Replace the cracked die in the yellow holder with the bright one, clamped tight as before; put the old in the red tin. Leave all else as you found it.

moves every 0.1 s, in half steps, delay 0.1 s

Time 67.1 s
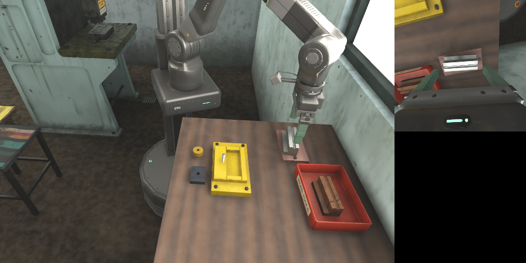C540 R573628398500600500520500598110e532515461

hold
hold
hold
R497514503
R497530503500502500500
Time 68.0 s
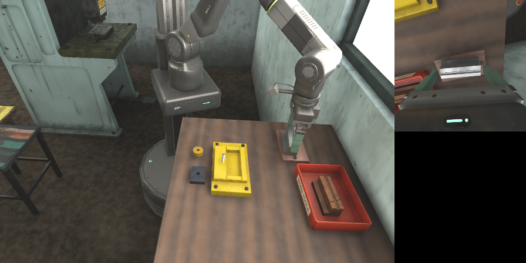C540 R573637398500600501521499598110e535518458

hold
hold
R496498502500500500460
R496498502500500500460
R498498501498500501460
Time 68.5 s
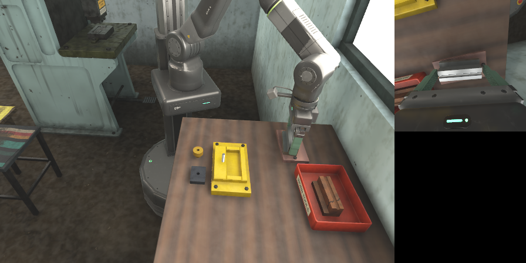C540 R573639398500600501521499598110e536519457

hold
R498498501500500500460
R498498501500500500490
R498498501500500500490
R498498501500500500490
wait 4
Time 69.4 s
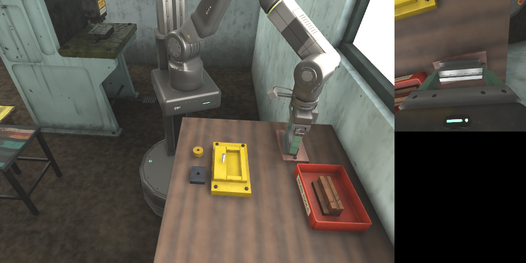C540 R573639398500600500521500598099e536519457

R498482501
R498464501
R496440502
R491424499500498500500
R471424486499496498500
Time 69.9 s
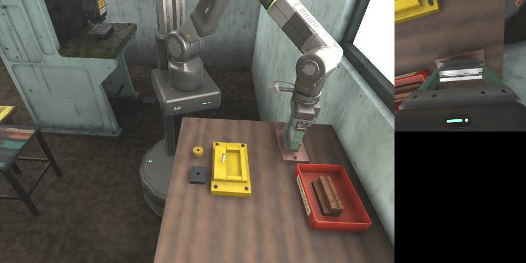C540 R573633398500600500521500598099e533516460

R446440474499494498500
R425462464500494500500
R411482456500494500500
R403494453500494500500
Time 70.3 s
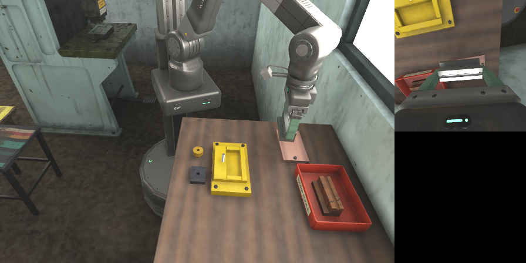C540 R562620393500600500517500599099e525512461

R403494453500494500500
R404494455498494501500
R407496456498494501500
R417504460500494500500
